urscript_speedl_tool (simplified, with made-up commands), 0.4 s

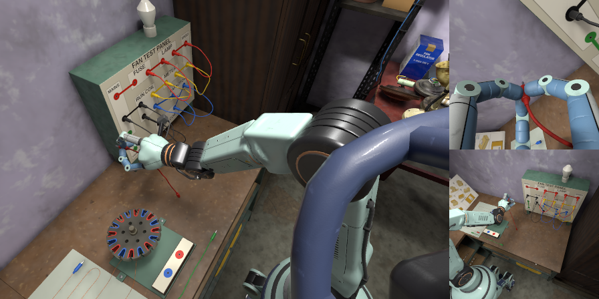R -257 544 444, -91 24 33, 26 97 1, 6, tips 0 -10 129, 11 3 132, -11 3 132. Base. Camera 852, 4 77 63, 100 -5 0

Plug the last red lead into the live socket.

speedl(in_tool([0.220, -0.091, -0.025, 0.14, 0.37, -0.05]), a=5)
rq_move(255)
set_thumb([0.000, 0.000, 0.000])
set_index([0.000, 0.000, 0.000])
set_middle([0.000, 0.000, 0.000])
set_base([0.000, 0.000, 0.000])
